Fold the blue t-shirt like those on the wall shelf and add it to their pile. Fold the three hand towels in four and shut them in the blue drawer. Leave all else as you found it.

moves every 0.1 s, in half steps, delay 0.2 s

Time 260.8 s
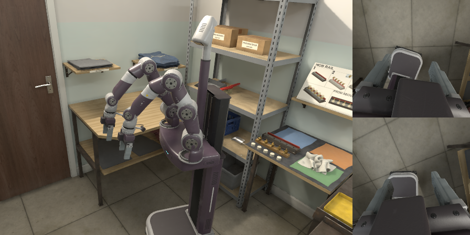C525 R410690574485598492453500588081e467587601 L446690530485598492453500588080e504584531

B500509544
B500511550
B500512556
B500513561
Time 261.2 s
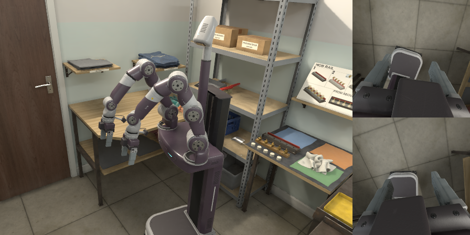C525 R413690556486598490443500582081e466587589 L454690516486598490442500582080e512584524

B500514565
B500515569
B499516573
L502498501 B499517577
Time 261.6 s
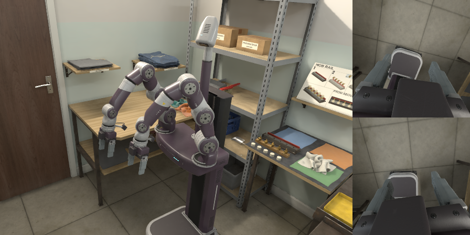C525 R422690528488599487428500570081e467587571 L469690497488599488428500570080e524584516

B499517580
B499517582
B499518585
B499519587
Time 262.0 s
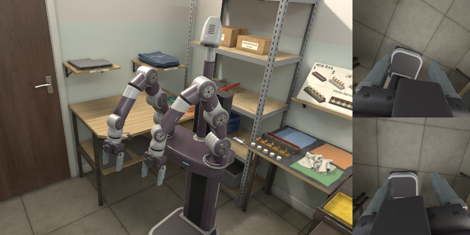C525 R439690498491599485414500551081e473587550 L492690478491599485414500551080e542584510

B499519588
B499519588
B500519588
B500519588
